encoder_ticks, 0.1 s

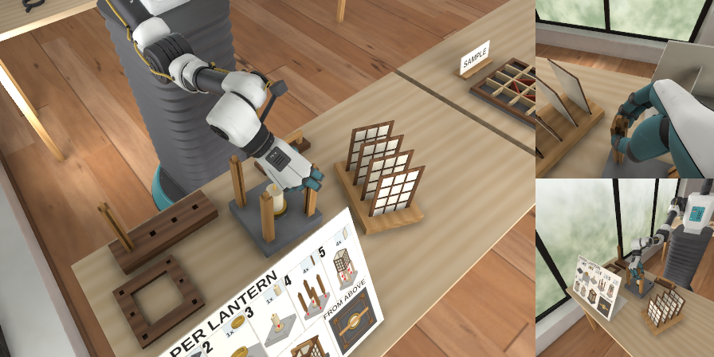R joints 54 -1 57 22 -65 18, 725 -124 192, 8 55 -83, 99 -13 1, 14, tips 15 30 124, 24 60 125, 7 60 125, -10 43 56, -22 42 51. Torso joints 367. Base. Camera 1049 -518 833, -47 39 -79, 67 74 -3
2660,2034,2691,2296,1305,2254,14,15,30,124,24,60,125,7,60,125,-10,43,56,-22,42,51,367,0,0,2048

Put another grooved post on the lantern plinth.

2660,2034,2689,2296,1308,2254,0,15,38,122,23,57,124,6,55,123,-11,42,56,-21,42,51,367,0,0,2048
